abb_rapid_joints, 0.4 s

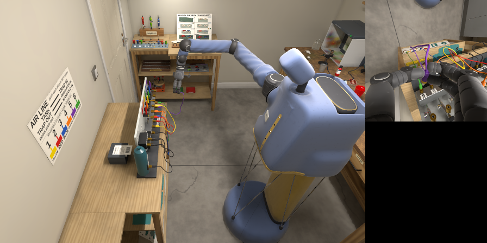R joints 90 78 -77 105 -83 18 42, 680 -511 1015, 14 38 -92, 16 90 40, 4, tips 0 -15 157, 15 10 160, -15 12 160. Torso joints 651. Base. Camera 657 935 2076, -1 -73 -69, -100 1 0
MoveAbsJ [89.6,77.6,-77.5,105.4,-83.5,18.3,41.8], vmax, fine, tool0;
g_MoveTo 3.5;
Set_thumb [0.0,-14.7,157.4];
Set_index [15.2,10.3,160.3];
Set_middle [-15.2,12.4,160.0];
Set_torso [650.8];
Set_base [0.0,0.0,0.0];

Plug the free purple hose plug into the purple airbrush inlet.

MoveAbsJ [102.8,75.9,-92.0,105.1,-83.3,18.4,40.7], vmax, fine, tool0;
g_MoveTo 0.0;
Set_thumb [0.0,1.4,147.0];
Set_index [15.2,-4.9,150.9];
Set_middle [-15.2,-2.7,151.3];
